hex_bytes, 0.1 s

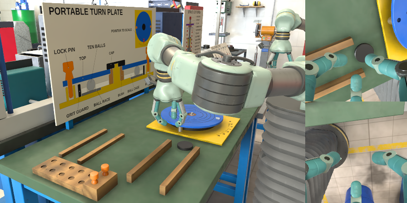R 599 254 1253, 0 100 0, 92 0 39, 54, tips 0 -35 147, 30 17 147, -30 17 147. L 63 318 784, 13 97 23, 30 -25 92, 32, tips 0 24 147, 20 -12 146, -21 -12 147. Base. Camera 424, 0 31 95, 100 -1 0

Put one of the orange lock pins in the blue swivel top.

8008008008008008009E980080080080080080080080080087A7027CF83780D7DAC72800800800800800800800800800800800800
